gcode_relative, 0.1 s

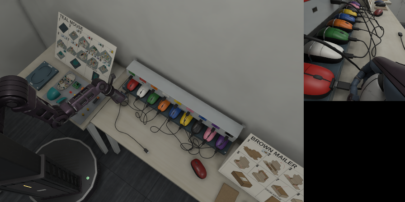R 249 -541 32, 44 -35 -83, -82 -53 -22, 0, tips 14 34 90, 16 42 91, 6 37 55, -8 36 48, -18 34 44. Base. Camera -408 -560 1293, 42 -9 -90, -17 -98 2

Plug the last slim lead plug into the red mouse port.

G91 G1 X1.6 Y-1.7 Z1.0 A-1.5 B-2.0 C-0.3 S0.0
